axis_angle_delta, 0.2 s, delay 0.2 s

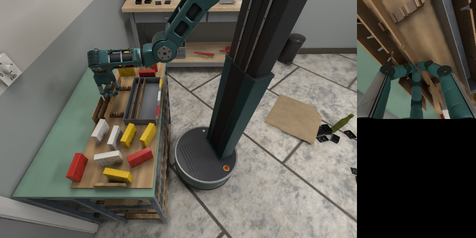R 536 -200 921, 0 0 -100, -14 99 0, 2, tips 0 -9 151, 9 5 152, -8 4 150. Base. Camera 444 517 1505, -22 -58 -78, -93 37 -1

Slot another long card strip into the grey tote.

position: -2.2 0.9 3.8; rotation: 0.23 0.94 -0.25 0.2; gripper: 0.0; thumb: 0.0 1.0 -0.5; index: -1.8 -1.0 -1.2; middle: 1.2 -0.7 -0.8
base: 0.0 0.0 0.0
